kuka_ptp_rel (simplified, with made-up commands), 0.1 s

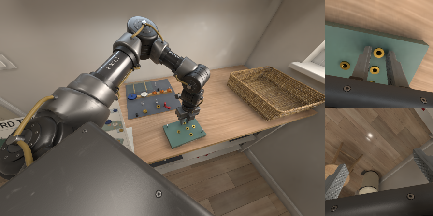R joints 140 49 -123 129 -77 29 -123, 402 -339 1071, -1 0 -100, 96 29 0, 110. L joints 105 16 -116 112 -64 5 56, 469 126 882, 1 0 -100, 80 -60 1, 26. Torso joints 698. Base. Head 33 49. Camera 115 43 1391, 55 36 -75, 55 -83 0

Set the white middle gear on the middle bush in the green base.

R: PTP_REL {A1 0.06, A2 0.03, A3 0.03, A4 0.09, A5 -0.01, A6 0.02, A7 0.07}
L: PTP_REL {A1 0.78, A2 0.43, A3 0.44, A4 0.53, A5 -0.42, A6 0.70, A7 0.38}
L: GRIP(31.7)
